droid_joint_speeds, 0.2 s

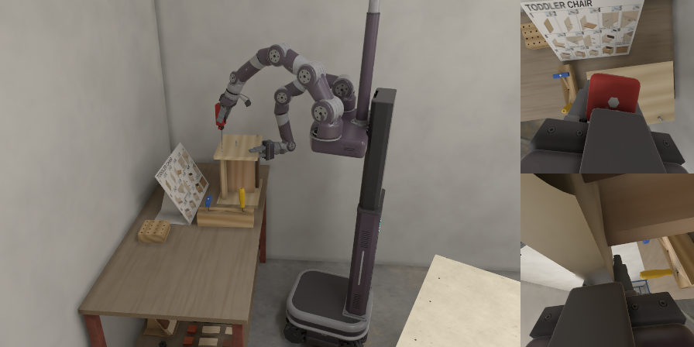R joints -3 81 30 83 -47 -99 80, 471 -6 1047, 65 76 0, 0 0 -100, 22. L joints -18 33 23 71 -13 31 25, 605 41 1238, 40 -1 -92, -4 -100 -1, 46. Torso joints 961. Base. Camera -223 1785 1908, 30 -84 -45, -94 -34 0

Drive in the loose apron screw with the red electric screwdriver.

[0.00, 0.00, 0.00, 0.00, 0.00, 0.00, 0.00, 1.00, 0.01, 0.05, 0.00, -0.03, 0.00, -0.02, -0.01, 0.62, 0.000, 0.000, 0.000, 0.00]
